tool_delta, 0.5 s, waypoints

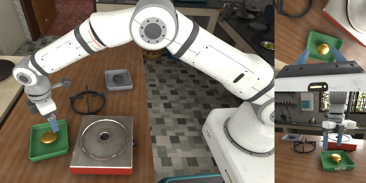R -284 552 451, 0 100 1, 65 0 -76, 76. Base. Camera 642, 4 66 75, 100 -5 0

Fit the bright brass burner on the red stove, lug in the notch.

R475510552501500502500 B500500500
